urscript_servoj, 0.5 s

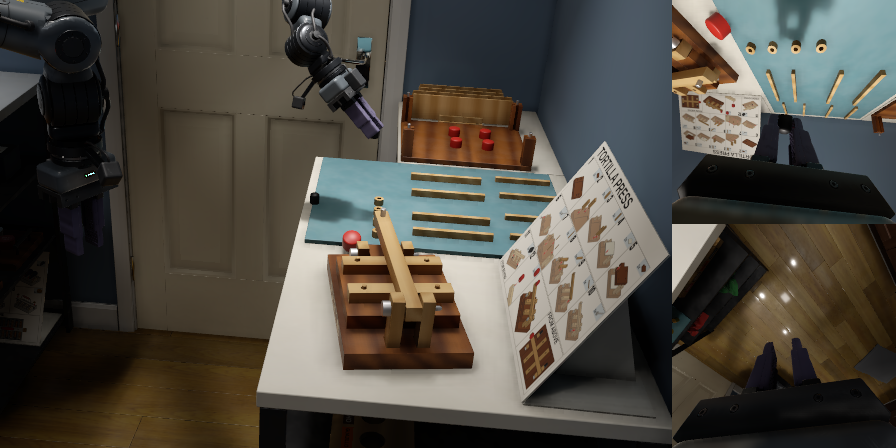R joints 102 63 -117 118 -73 -3 -27, 399 -331 204, 0 0 -100, -17 -99 0, 24. L joints 72 69 -97 115 -30 -46 118, 549 336 197, 70 8 -71, -11 99 0, 19. Torso joints 689. Base. Camera 1134 -1112 759, -37 82 -45, 90 43 5
servoj([1.7774, 1.0937, -2.0421, 2.0553, -1.2704, -0.0457, -0.4685]) # right
rq_move(191) # right
servoj([1.2548, 1.1990, -1.6957, 2.0118, -0.5269, -0.8030, 2.0675]) # left
rq_move(204) # left
set_torso([0.689])
set_base([0.000, 0.000, 0.0000])

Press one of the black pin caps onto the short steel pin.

servoj([1.7774, 1.0927, -2.0417, 2.0542, -1.2701, -0.0453, -0.4686]) # right
servoj([1.2557, 1.1987, -1.6952, 2.0107, -0.5274, -0.8022, 2.0673]) # left
rq_move(254) # left
set_base([0.033, 0.045, -0.0972])
